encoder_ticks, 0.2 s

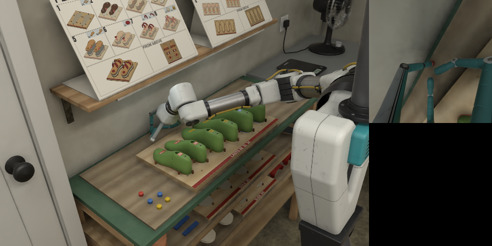R joints 65 37 -81 97 28 -67 -109, 771 -152 22, 65 -2 -76, -76 2 -65, 8, tips 0 0 200, 14 8 146, -14 8 146. Torso joints 318. Base. Camera -147 606 785, 59 -61 -53, -74 -67 -5
2784,2467,1128,3147,2366,1286,805,8,0,0,200,14,8,146,-14,8,146,318,0,0,2048

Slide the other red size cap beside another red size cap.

2787,2403,1117,3122,2351,1263,823,11,0,4,199,14,8,146,-14,8,146,318,0,0,2048
